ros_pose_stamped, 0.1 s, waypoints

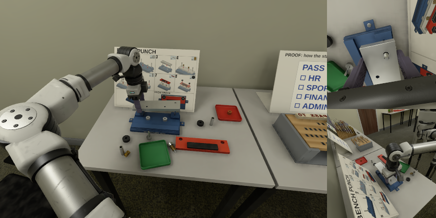R 781 151 87, 1 -10 -100, 100 -2 1, 58. Base. Head 5 40. Camera 255 7 515, 76 6 -64, 8 -100 0
pose: {position: {x: 0.7812, y: 0.1514, z: 0.0872}, orientation: {x: 0.714, y: 0.699, z: -0.031, w: 0.038}}
gripper: {position: 0.0579}
base: {forward: 0.0000, left: 0.0000, turn_left: 0.000}
head: {pan: 0.080, tilt: 0.699}

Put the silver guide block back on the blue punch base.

pose: {position: {x: 0.7810, y: 0.1512, z: 0.0875}, orientation: {x: 0.715, y: 0.697, z: -0.030, w: 0.036}}
gripper: {position: 0.0397}
base: {forward: -0.0002, left: -0.0005, turn_left: -0.001}
head: {pan: 0.065, tilt: 0.701}
